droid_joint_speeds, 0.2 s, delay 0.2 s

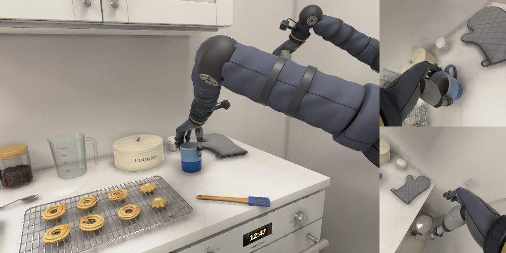R joints 108 21 -70 80 -110 99 -126, 606 -77 1239, 0 0 -100, 100 0 0, 96, tips 15 -12 123, 21 106 124, 4 106 125, -13 107 122, -28 104 102. L joints -60 144 40 84 86 -38 57, 676 279 987, 0 1 -100, -100 -9 0, 70, tips 15 -5 124, 21 -89 125, 3 -92 126, -13 -88 122, -28 -87 109. Torso joints 681. Camera -100 701 1310, 85 -45 -26, -48 -88 -4

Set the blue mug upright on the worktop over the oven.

[0.00, 0.00, 0.00, 0.00, 0.00, 0.00, 0.00, 0.00, 0.000, 0.000, 0.000, 0.000, 0.000, 0.000, 0.000, 0.000, 0.000, 0.000, 0.000, 0.000, 0.000, 0.000, 0.000, 0.01, 0.00, 0.01, -0.01, 0.02, -0.02, -0.02, 0.23, 0.000, 0.090, 0.005, 0.003, -0.050, 0.000, -0.002, -0.037, 0.002, -0.001, -0.024, 0.000, -0.003, -0.006, 0.001, 0.000]
